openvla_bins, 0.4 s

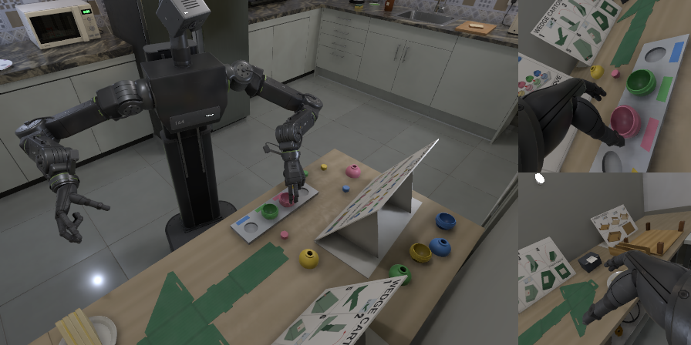R -407 121 727, 81 57 16, -29 62 -73, 81, tips 13 -11 103, 20 89 104, 5 90 105, -8 34 56, -18 33 50. L 107 68 1037, 3 77 64, -17 -63 76, 76, tips 12 5 104, 20 -84 105, 5 -83 105, -8 -34 50, -18 -34 46. Base. Camera 796, 0 -76 -65

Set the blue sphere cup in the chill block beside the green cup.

128 128 128 128 128 128 255 128 128 128 128 128 128 128 128 128 128 128 128 128 128 128 123 124 99 116 76 149 243 128 128 128 128 128 128 128 128 128 128 127 131 127 128 128 128 128 128
